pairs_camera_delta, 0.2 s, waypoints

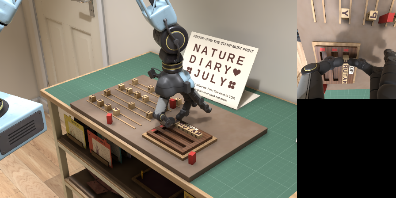R 85 68 1265, 9 87 48, 75 -37 54, 11, tips 0 -20 158, 30 113 166, 0 14 160, -30 114 166. Camera 695, -5 -89 -46

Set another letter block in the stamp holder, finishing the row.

position x=+1 y=+2 z=+0 rotation rx=+0.0 ry=+0.1 rz=-0.1 grip=-3 thumb thumb_x=+0 thumb_y=+1 thumb_z=-1 index index_x=+0 index_y=+0 index_z=-1 middle middle_x=+0 middle_y=-2 middle_z=-1 ring ring_x=+0 ring_y=+4 ring_z=-3
